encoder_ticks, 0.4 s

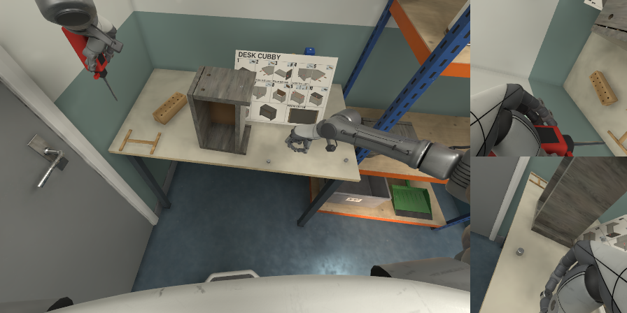R joints 34 55 -58 90 79 -36 -27, 620 -300 854, 0 0 -100, 57 82 0, 1, tips 18 38 122, 19 64 124, 7 48 70, -11 46 62. L joints 115 65 -114 102 -113 62 -135, 666 295 1250, 8 52 -85, -98 21 4, 36, tips 14 -24 134, 27 -76 136, 7 -76 135, -10 -74 131. Torso joints 887. Base. Head -5 56. Camera 128 -7 1573, 55 -5 -83, -9 -100 0
2437,2673,1392,3068,2942,1633,1744,1,18,38,122,19,64,124,7,48,70,-11,46,62,3360,2788,756,3209,766,2756,506,36,14,-24,134,27,-76,136,7,-76,135,-10,-74,131,887,0,0,2048,1990,2684

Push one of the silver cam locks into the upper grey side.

2425,2702,1450,3218,2686,1565,2139,0,17,42,121,19,59,122,7,48,70,-11,45,63,3361,2788,756,3209,767,2757,506,20,29,-75,109,22,-44,123,6,-62,131,-10,-66,129,887,0,0,2048,1990,2684
